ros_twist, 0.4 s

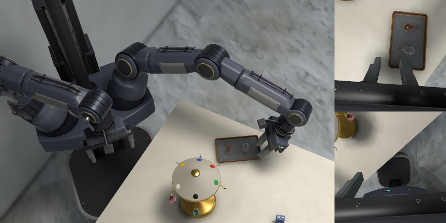R 446 15 299, 0 0 -100, 0 -100 0, 110. L 508 490 74, -15 -44 -88, -95 32 0, 36. Camera 1185 19 1424, -58 14 -81, 36 93 -10

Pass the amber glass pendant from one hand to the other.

right_twist: {linear: {x: 0.000, y: 0.000, z: 0.000}, angular: {x: 0.00, y: 0.00, z: 0.00}}
right_gripper: {position: 0.110}
left_twist: {linear: {x: 0.000, y: -0.017, z: -0.084}, angular: {x: 0.01, y: -0.01, z: -0.01}}
left_gripper: {position: 0.028}
